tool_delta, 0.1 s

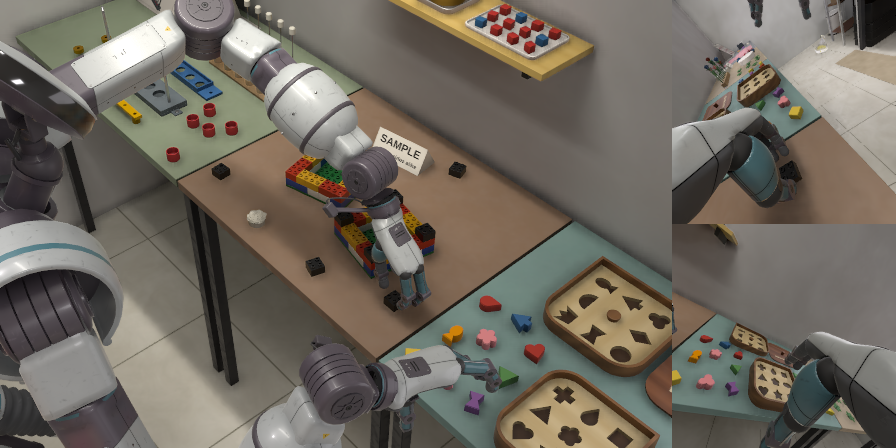R 163 1093 774, 35 93 14, 87 -38 33, 119, tips 21 -14 152, 30 130 154, 6 130 154. L 108 1237 1136, -3 100 4, -64 -5 77, 41, tips 21 -27 153, 30 -89 154, 6 -89 154. Base. Camera 1281, 0 68 73, 100 1 0

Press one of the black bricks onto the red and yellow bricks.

R500500500t500500500i500500500m500500500 L499500512500500500499t500501500i500500500m500500500 B500500500
